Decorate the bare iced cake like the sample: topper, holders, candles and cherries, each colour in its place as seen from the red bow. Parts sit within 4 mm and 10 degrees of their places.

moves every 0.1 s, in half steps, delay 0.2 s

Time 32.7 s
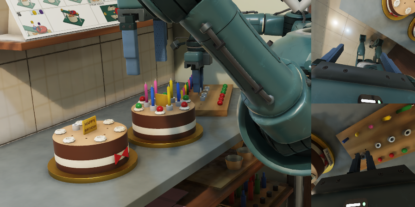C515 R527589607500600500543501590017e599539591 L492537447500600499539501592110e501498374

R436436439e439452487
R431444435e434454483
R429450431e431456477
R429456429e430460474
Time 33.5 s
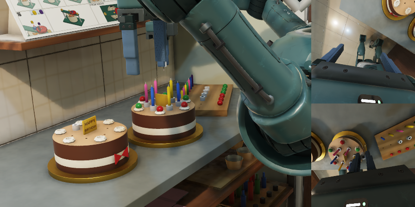C515 R498561579500600500543500590017e572520583 L492537447500600499539501592110e501498375

R429498418e426486455
R432510418e430492453
R433520416e431498451
R437530416
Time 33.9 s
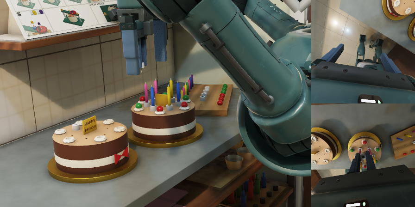C515 R482559561500600500543500590017e555515574 L492537447500600499539501592110e501498375

R442536415501498502500
R445544418
R446548420e441520445
R449550421e446520440
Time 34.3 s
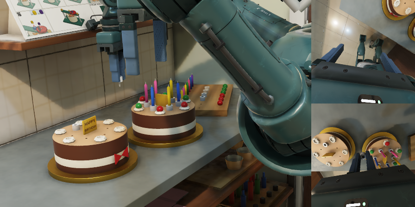C515 R468564543500600500542500591017e540516563 L492537447500600499539501592110e501498374

R453548423e449524441
R465538442e462522454
R478524462
R488512481
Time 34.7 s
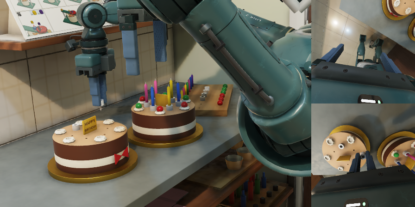C515 R457575526500600500542500591017e528521550 L492537447500600499539501592110e501498375

hold
R499500498
hold
hold
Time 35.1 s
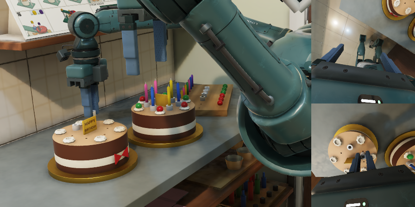C515 R454579520500600500542500591017e525524546 L492537447500600499539501592110e501498375

hold
R500508500
R500516500499500498500
R500522500
R500522500
R500520500
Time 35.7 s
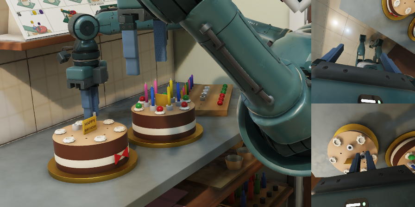C515 R454580520500600500542500591017e524524546 L492537447500600499539501592110e501498374

R501516502
R501510502
hold
R500500500
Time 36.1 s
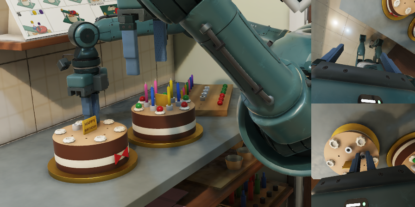C515 R454584520500600500542500591017e524526547 L492537447500600499539501592110e501498374

hold
R500500500500500500510
R500500500500500500509
hold
hold
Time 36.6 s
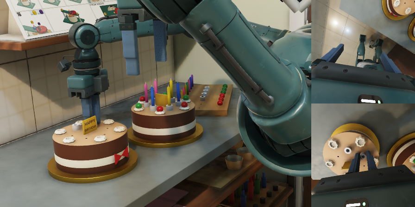C515 R454585520500600500542500591025e524527547 L492537447500600499539501592110e501498374

R500498500
R501486502
R504470507
R511456528
R519446553501502502500e529468530
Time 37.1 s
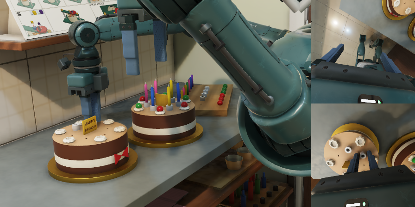C515 R454583520500600500542500591026e524526547 L492537447501600499539501592110e501498374

R531444572502504504500e545464546
R540448585502506504500e556468559
R547456593503508505500e563476564
R551466593503510505500e568482564
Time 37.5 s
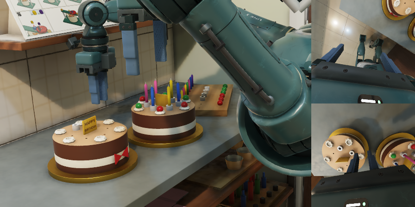C515 R459572533498600501544500590026e530520553 L492537447501600499539500592110e501498374

R557474594503512505500e571488562
R559482593503512505500e577492559
R563490593503510505500e577500556
R567498591505510504500e580506553
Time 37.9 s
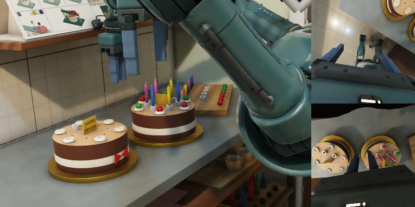C515 R471565553494600503551500586026e545516567 L492537447501600499539500592110e501498374

R567506589505510504500e580514548
R569512588505510504500e580520544
R570518585504508503500e580526539
R573524581503506501500e580530535
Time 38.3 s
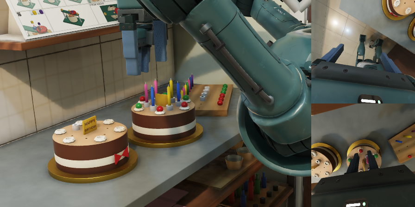C515 R486565573490599506557501582026e563517579 L492537447501600499539500592110e501498374

R573532579e579536530
R573536579e577540525
R573540577500500500500e572544521
R573546574e569546515
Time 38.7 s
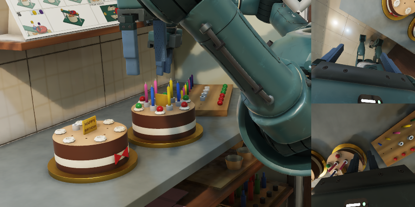C515 R502571591489599508560500580026e580524587 L492537447501600499539500592110e501498374

R573550570
R571552566
R570556565
R567556562
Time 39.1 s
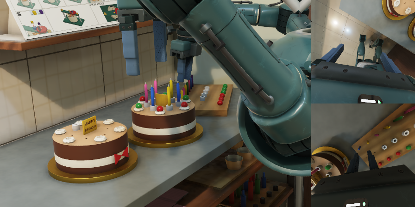C515 R518581606489599508560501580026e596534590 L492537447501600499539500592110e501498374

R550544548
R530528531
R516514517
R506506508
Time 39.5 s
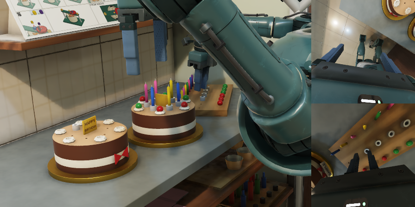C515 R530591618489599508560501580026e607544590 L492537447500600499539501592110e501498374

hold
hold
hold
hold
hold
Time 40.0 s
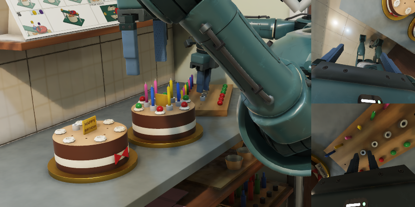C515 R532593619489599508560500580026e608545590 L492537447500600499539501592110e501498374

hold
R499500498
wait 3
R500514500
R498528501
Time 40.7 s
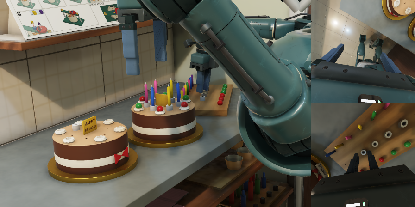C515 R532593619489599508560500580026e608545590 L492537447500600499539501592110e501498374

R496534502
R496530502
R498518501
hold
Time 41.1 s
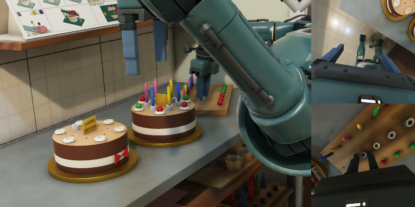C515 R531598619489599508560500580026e608546590 L492537447500600499539501592110e501498374

hold
R500500500500500500496
hold
R500502500500500500496
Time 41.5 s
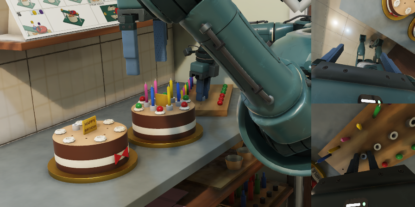C515 R531600619489599508560500580026e608546590 L492537447500600499539501592110e501498374

R500502500500500500496
R500500500500500500496
R500500500500500500496
hold
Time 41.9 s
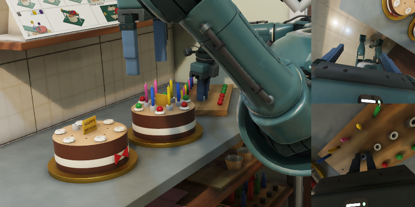C515 R531600619489599508560500580017e608546590 L492537447500600499539501592110e501498374

R500500500500500500496
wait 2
R500480500
R497460499
R485438490
R467426477
